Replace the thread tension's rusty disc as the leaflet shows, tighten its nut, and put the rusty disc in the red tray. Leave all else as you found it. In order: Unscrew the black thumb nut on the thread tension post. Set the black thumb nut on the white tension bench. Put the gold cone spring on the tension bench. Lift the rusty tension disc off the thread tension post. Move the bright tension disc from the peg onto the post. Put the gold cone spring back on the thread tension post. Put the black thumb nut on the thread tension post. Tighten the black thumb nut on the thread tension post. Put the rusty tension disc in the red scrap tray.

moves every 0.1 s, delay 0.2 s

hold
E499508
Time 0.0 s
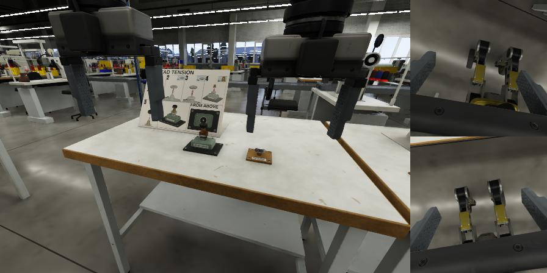C524 R531531310500600500598500480110e580489259 L466525312500600500598500480110e407490274 E512524

E497525
E495540
E495540
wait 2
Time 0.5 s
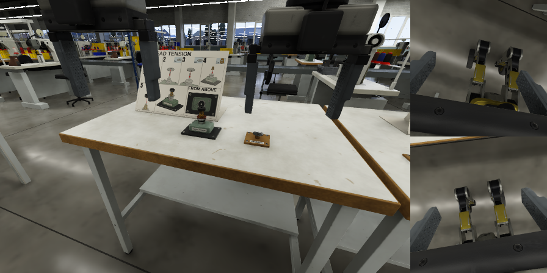C531 R529528311500600500598500481110e579486260 L464522311500600500598500481110e407487272 E511531

hold
hold
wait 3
B500500502
B501500509
B503500520
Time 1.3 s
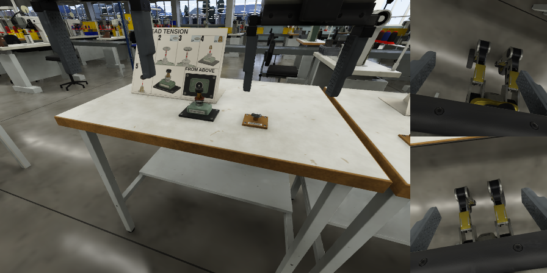C534 R529527311500600500598500482110e579485260 L464521311500600500598500482110e406486272 E511533

B505500531
L499500500 B506500541
R499500500 B507500550
B509501558
B510501565
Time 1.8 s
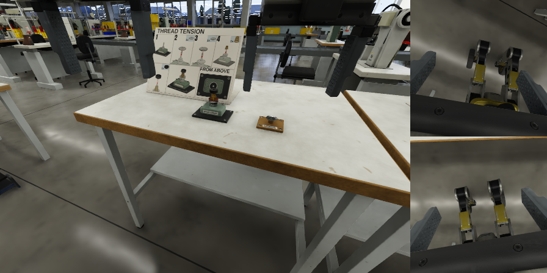C534 R529527311500600500598500482110e578485262 L464521311500600500598500482110e405486270 E511533

R499500501 B511501570
B511500574
L499500500 B511501577
B511501577
B511501576
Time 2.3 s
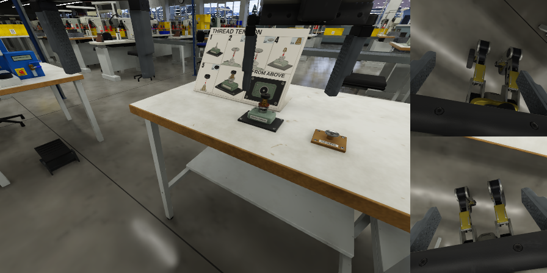C534 R529527311500600500598500482110e578485260 L464521311500600500598500482110e406486272 E511533

B511501574
B510501570
B509500564
B508500556
L501500500 B507500548
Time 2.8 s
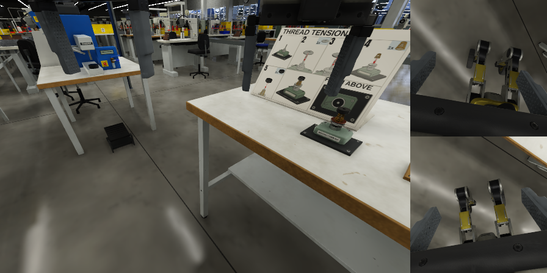C534 R529527311500600500598500482110e578485263 L463521311500600500598500482110e405486270 E511533

B506500540
R501500500 L501500500 B505500530
B503500519
hold
R501500499 B507500501
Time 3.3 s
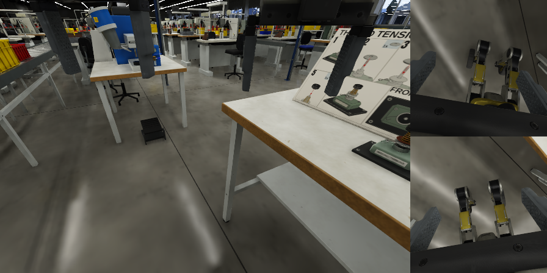C534 R529527311500600500598500482110e578485261 L464521311500600500598500482110e406486272 E511533

L501500500 B519500499
B533500500
B545500500
B554500500
B559500500
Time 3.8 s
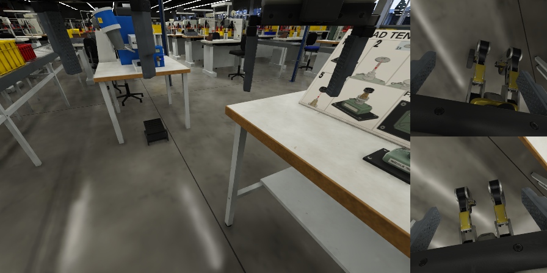C534 R529527311500600500598500482110e579485263 L464521311500600500598500482110e407486275 E511533

B559500500
B555500500
B547500500
B537500500
B524500500
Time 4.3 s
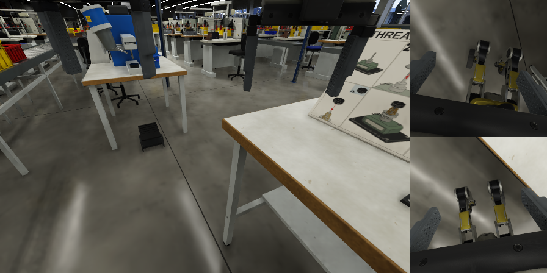C534 R529527311500600500598500482110e579485262 L464521311500600500598500482110e407486274 E511534

B510500500
B501500496
B499500489
B502500480
B504500471
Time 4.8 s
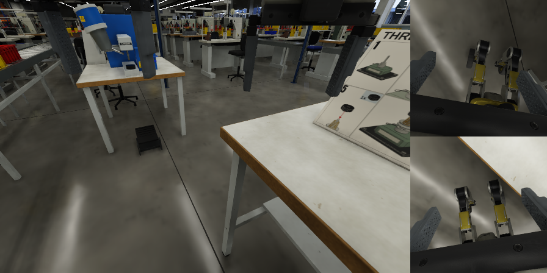C534 R529527311500600500598500482110e579485260 L464521311500600500598500482110e407486273 E511533

B505500463
B505500456
R501500500 L501500500 B506500450
B506500443
B507500437
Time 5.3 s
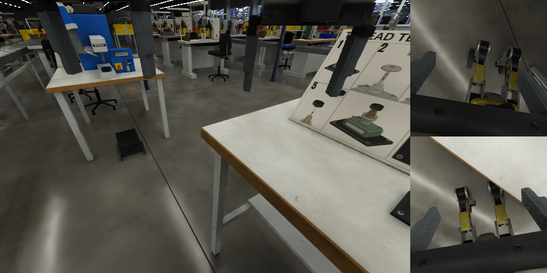C534 R529527311500600500598500482110e580485259 L464521311500600500598500482110e408486274 E511533

B507499432
B508499428
R501500499 B508499424
B508500422
B508500420
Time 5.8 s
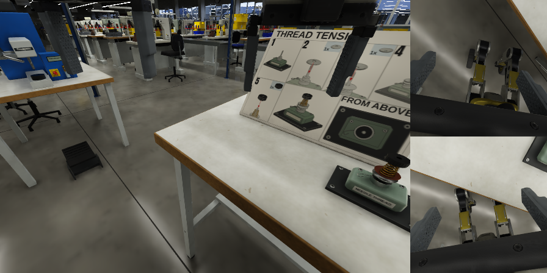C534 R529527311500600500598500482110e581485258 L464521311500600500598500482110e408486275 E511533

B509499420
B509499420
L501500500 B508499421
B508500423
B508500427
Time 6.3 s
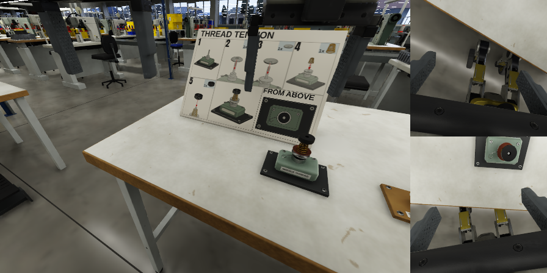C534 R529527311500600500598500482110e581485258 L464521311500600500598500482110e408486275 E511533

B508500431
B507499435
B506499440
B505500447
R499500500 L499500500 B505500454
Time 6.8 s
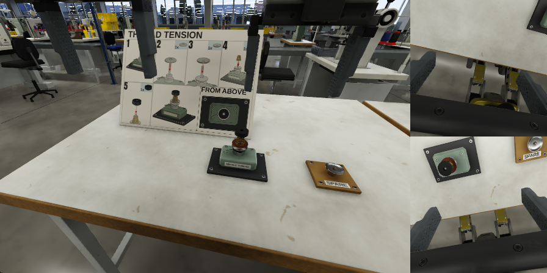C534 R529527311500600500598500482110e579485260 L464521311500600500598500482110e407486272 E511533

B504500461
B503500469
B503500477
R499500500 B502500485
R499500501 L499500500
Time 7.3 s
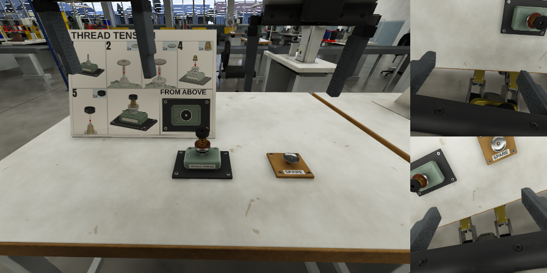C534 R529527311500600500598500482110e579485260 L464521311500600500598500482110e406486272 E511533

hold
hold
hold
hold
hold
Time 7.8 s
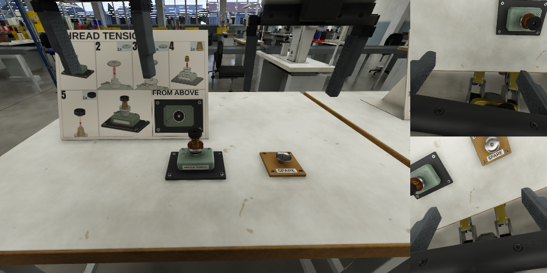C534 R529527311500600500598500482110e579485260 L464521311500600500598500482110e406486272 E511533

R493502502500521500500 L493507504500498500500e493508505
R486504504500541500500 L486515508500497500500e486516508
R482504505500548500500 L479523513500495500500
R483505504500549500500e478491497 L475527515500494500500
R484505504500549500500e477490496 L473529516500494500500
R483504504500549500500e476492496 L473529516500493500500
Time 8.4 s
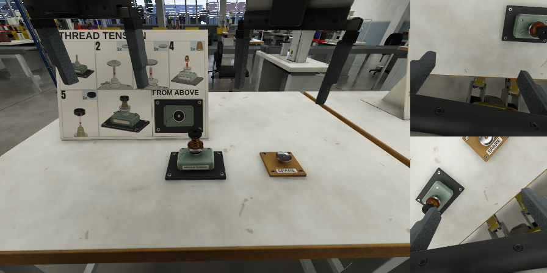C534 R523528312500600500571500430110e570481259 L457528315500600500599500488110e399493274 E511533

R484504505500549500500e480496500 L474529516500493500500
R484505505500548500500e483499503 L475527515500494500500e485521502
R484505505500548500500e486502506 L479522513500495500500e487522504
R483505505501549500500e486503505 L484516510500496500500
R484505504501549500500e486503505 L491508505
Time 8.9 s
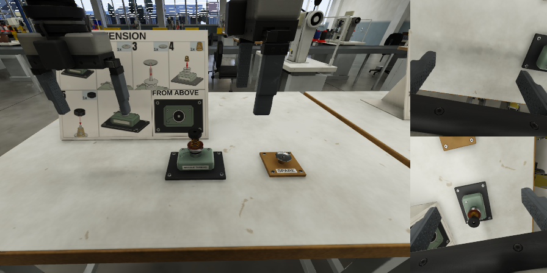C534 R514531315500600499486499401110e559479260 L442544323500600500600500500110e390505275 E511533

R484505504500549500500e484502504
R484505504500549500500e484503505 L500500500501500501500
R484506504500549500500e488505507
R484507504500549500500e487505506
R485507505500549500500e488506507
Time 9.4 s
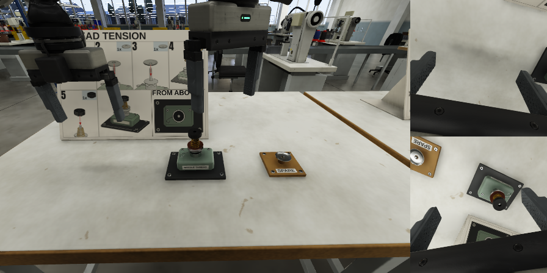C534 R506534317500600500417500445110e552480262 L439547325500600500600500502110e389506275 E511533

R485508504500548500500e490508508
R485509504501548500500e491508508
R486510504501549500500e492508507
R488512503500549500500e494509509
R491514502500548500500e496506506
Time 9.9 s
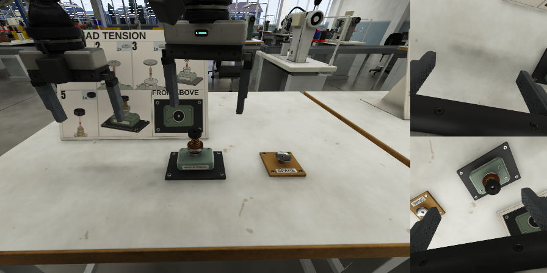C534 R497538320500600500410500543110e545485267 L439547325500600500600500502110e389506275 E511533

R494514502500545500500e499505505
R497509501500528500500e501504504
hold
hold
hold
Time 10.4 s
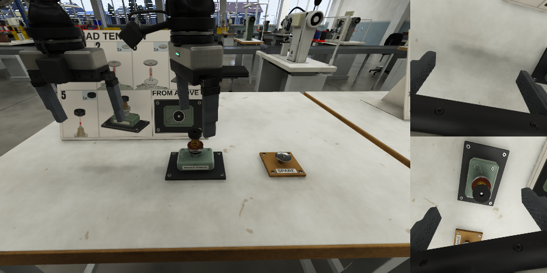C534 R493545320500600500460500591110e544488270 L439547325500600500600500502110e389506275 E511533

R499510502500500500460
R499519503500500500460
R499522502500500500460
R500518501500500500468
R500511501
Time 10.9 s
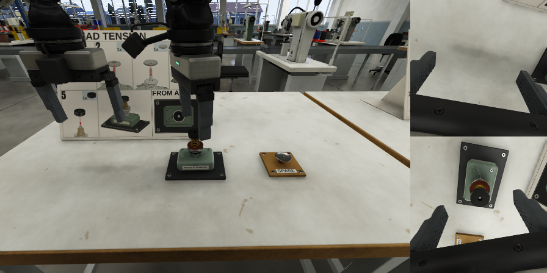C534 R493549321500600500460500591074e544489271 L439547325500600500600500502110e389506275 E511533

hold
hold
R500499500500500500460
R500500500500500500460
R500500500500500501490
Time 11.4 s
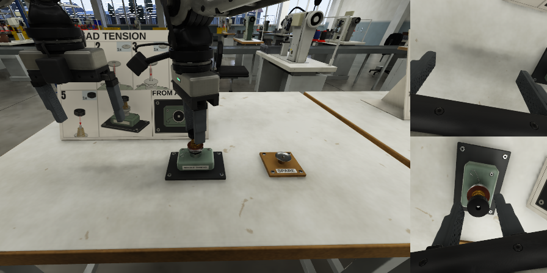C534 R493554322500600500460500591042e544490272 L439547325500600500600500502110e389506275 E511533

R500500500500500501490
R500500500500500500490
hold
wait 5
R500500500500478500500
R500500500500456500500
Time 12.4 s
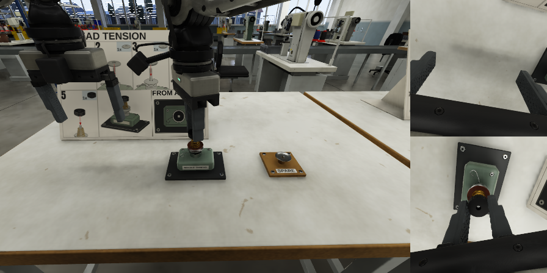C534 R493554321500600500460500591025e544490272 L439547325500600500600500502110e389506275 E511533

R500500500500449500500
R500500500500449500500
R500500500500449500500
R500500500500449500500e505507505
R500500500500449500500
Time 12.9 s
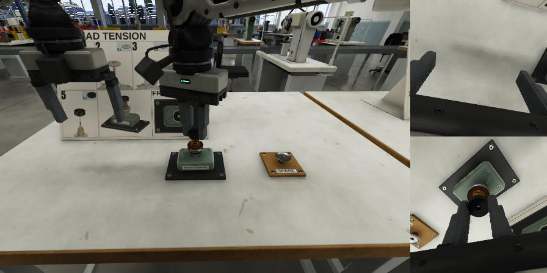C534 R493554321500600500403500524025e549495277 L439547325500600500600500502110e389506275 E511533

R500500500500449500500
R500500500500449500500
R500500500500448500500
R500500500500448500500
R500500500500449500500
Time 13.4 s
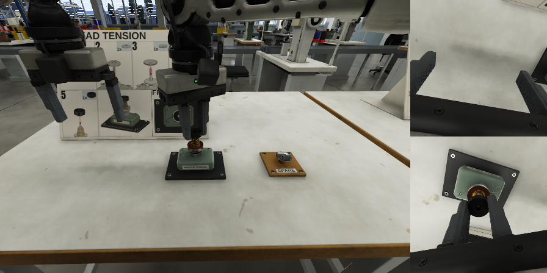C534 R492554322500600500426500432025e552500280 L439547325500600500600500502110e389506275 E511533

R500500500500449500500
R500500500500449500500e502506504
R500500500499449500500
R500500500499449500500
R500500500500449500500
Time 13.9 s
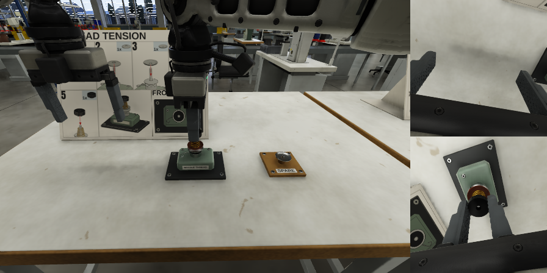C534 R492554322500600500515500401025e553505283 L439547325500600500600500502110e389506275 E511533

R500500500500448500500
R500500500500448500500
R500500500500449500500
R500500500500449500500e500505502
R500500500500449500500
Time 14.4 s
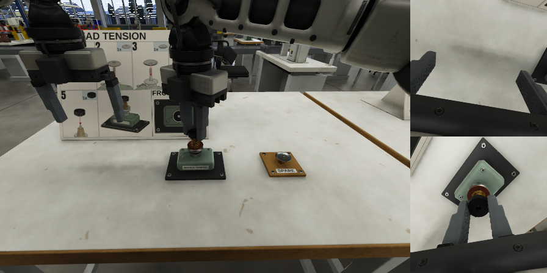C534 R492554321500600500591500458025e554510286 L439547325500600500600500502110e389506275 E511533

R500500500500449500500
R500500500500452500500
R500500500500470500500
hold
R500500500500498500500
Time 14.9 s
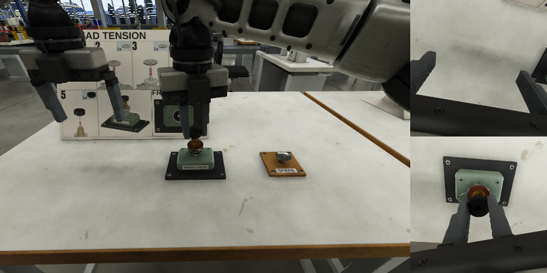C534 R493554321500600500592500539025e554513287 L439547325500600500600500502110e389506275 E511533

hold
hold
R500500500500504500530
R500500500500510500500
R500500500500527500500
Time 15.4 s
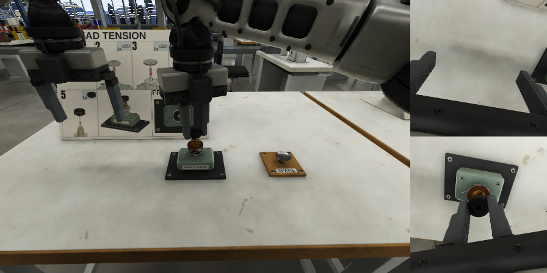C534 R493554321500600500592500539046e554513287 L439547325500600500600500502110e389506275 E511533

R500500500500545500500
R500500500500553500500e499490496
R500500500500555500500
R500499500500555500500
R500500500500555500500
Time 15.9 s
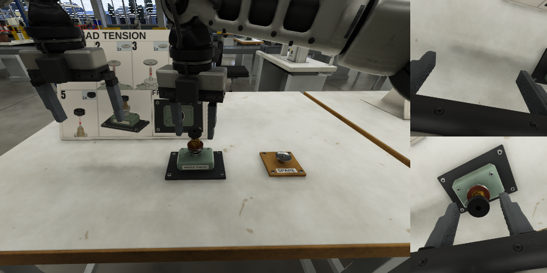C534 R492554321500600500592500461055e554509285 L439547325500600500600500502110e389506275 E511533

R500500500500555500500
R500500500500554500500
R500500500500554500500e498490495
R500500500500555500500
R500500500500555500500
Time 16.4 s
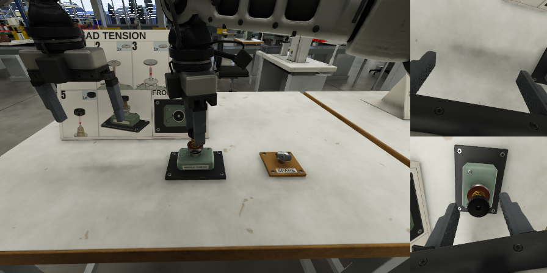C534 R493554321500600500512500401055e553505283 L439547325500600500600500502110e389506275 E511533

R500500500500554500500
R500500500500554500500e496489493
R500499500500555500500
R500499500500555500500
R500500500500555500500
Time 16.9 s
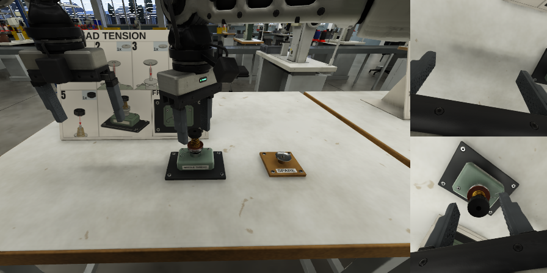C534 R493553321500600500420500440055e551499280 L439547325500600500600500502110e389506275 E511533

R500500500500554500500
R500500500500554500500
R500500500500555500500e492488490
R500500500500555500500
R500500500500554499500
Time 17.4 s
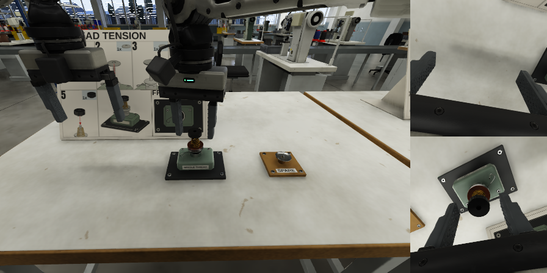C534 R493554321500600500408500539055e548494276 L439547325500600500600500502110e389506275 E511533

R500500500500554499500
R500500500500555500500
R500500500500555500500e496496496
R500500500500554500500
R500500500500550500460
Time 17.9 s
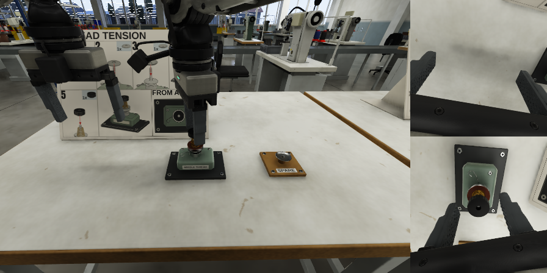C534 R493554321500600500478500598055e544490272 L439547325500600500600500502110e389506275 E511533

R500500500500528500460
R500499500500502500460
R500499500500474500500
R500500500500454500460
R500501500500447500490
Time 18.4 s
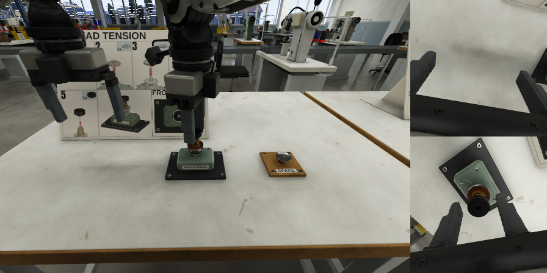C534 R492553321500600500525500597031e542489270 L439547325500600500600500502110e389506275 E511533

R500501500500446500490
R500501500500445500490
R500501500500445500500
R500501500500445500500e507508507
R500501500500445500500
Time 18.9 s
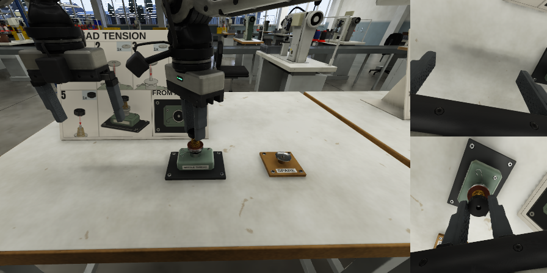C534 R492553321500600500424500564026e549494276 L439547325500600500600500502110e389506275 E511533

R500501500500446500500
R500501500500446500500
R500501500500445500500
R500501500500445500500
R500501500500445500500
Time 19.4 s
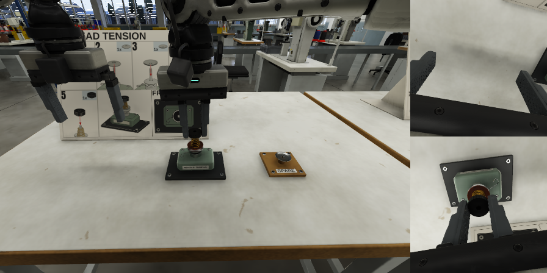C534 R493553321500600500406500466026e552500280 L439547325500600500600500502110e389506275 E511533

R500501500500445500500e501508505
R500501500500445500500
R500501500500445500500
R500501500500446500500
R500501500500446500500
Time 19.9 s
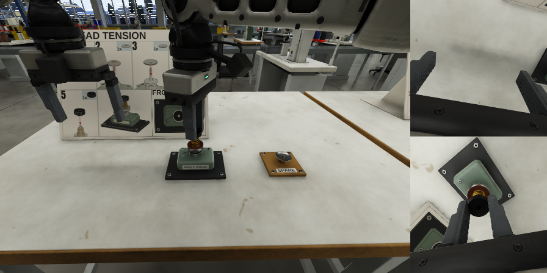C534 R493553321500600500472500404026e553504282 L439547325500600500600500502110e389506275 E511533

R500501500500445500500
R500501500500445500500
R500501500500445500500e500505503
R500501500500445500500
R500501500500445500500
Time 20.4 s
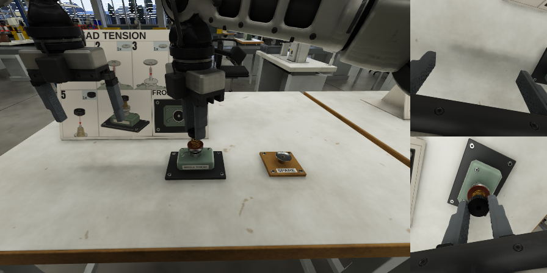C534 R493553322500600500576500435026e554509285 L439547325500600500600500502110e389506275 E511533

R500501500500445500500
R500501500500445500500
R500501500500449500500
R500501500500469500500
R500501500500489500500
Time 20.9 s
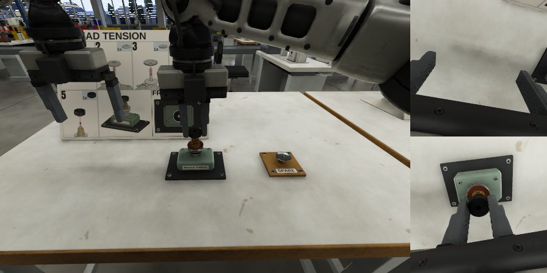C534 R493553322500600500597500523026e554513287 L439547325500600500600500502110e389506275 E511533

hold
hold
R500501500500504500529
R500501500500510500500
R500500500500527500500
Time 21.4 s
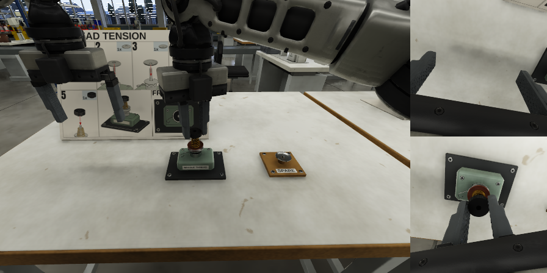C534 R493553322500600500592500539044e554514287 L439547325500600500600500502110e389506275 E511533

R500499500500545500500
R500500500500554500500e500491496
R500500500500555500500
R500500500500555500500
R500500500500555500500
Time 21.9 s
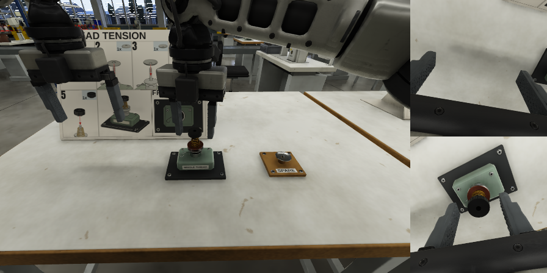C534 R493553322500600500595500470055e554511286 L439547325500600500600500502110e389506275 E511533

R500500500500554500500
R500500500500554500500
R500500500500555500500e499489495
R500500500500555500500
R500500499500554500500
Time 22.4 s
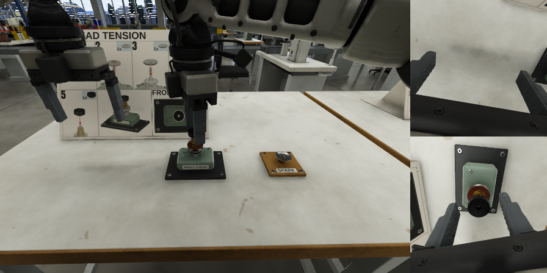C534 R493553322500600500512500401055e553506284 L439547325500600500600500502110e389506275 E511533

R500500500500554500500
R500500500500555500500
R500500500500555500500
R500500500500555500500
R500499500500555500500e494488492
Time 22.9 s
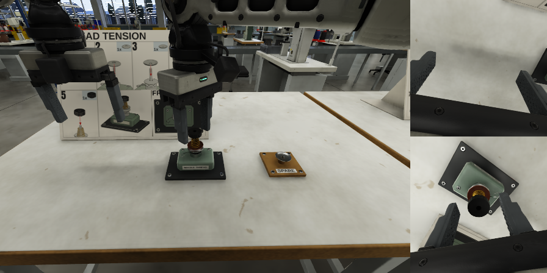C534 R493554321500600500420500440055e553502281 L439547325500600500600500502110e389506275 E511533

R500500500500554500500
R500500500500554500500
R500500500500555500500
R500500500500555500500
R500500500500554500500
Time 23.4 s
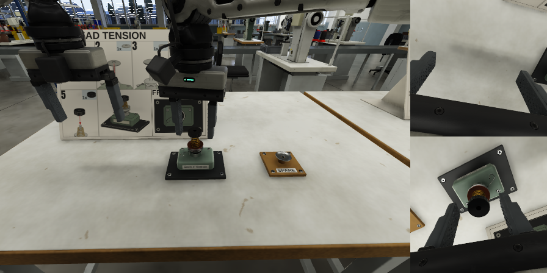C534 R493553321500600500408500539055e550496277 L439547325500600500600500502110e389506275 E511533

R500500500500554500500
R500499500500555500500e489489490
R500500500499555500500
R500500500500554500500
R500500500500550500460
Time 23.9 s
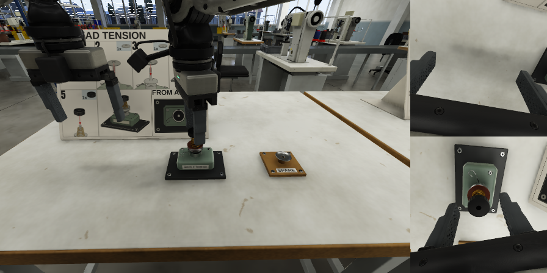C534 R493553322500600500488500599055e545491273 L439547325500600500600500502110e389506275 E511533

R500499500500528500460
R500499500500502500460
R500500500500474500500
R500500500500454500500
R500500500500447500500
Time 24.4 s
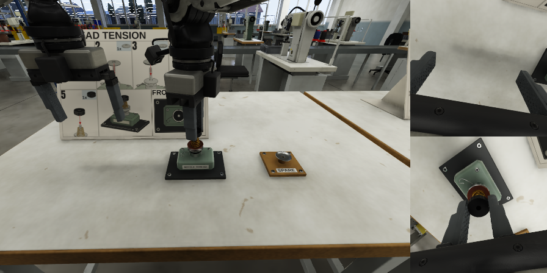C534 R493553321500600500516500599026e544489271 L439547325500600500600500502110e389506275 E511533

R500500500500445500500
R500500500500445500500
R500500500500446500500e506507507
R500500500500446500500
R500500500500445500500
